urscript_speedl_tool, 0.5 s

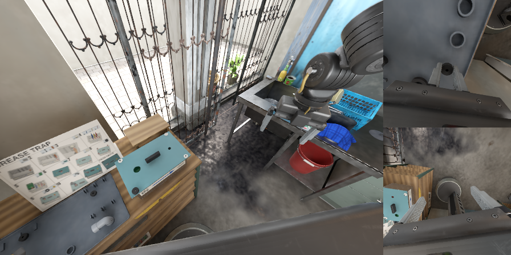R 300 339 278, 0 100 0, 89 0 -45, 110. L -608 723 -86, 0 100 0, 63 0 -78, 26. Base. Camera 770, 0 74 67, 100 0 0

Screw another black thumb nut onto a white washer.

speedl(in_tool([0.000, 0.000, 0.000, 0.00, 0.00, 0.00]), a=5) # right
rq_move(0) # right
speedl(in_tool([0.139, -0.050, -0.066, 0.01, 0.00, -0.96]), a=5) # left
rq_move(253) # left
set_base([0.000, 0.000, 0.000])
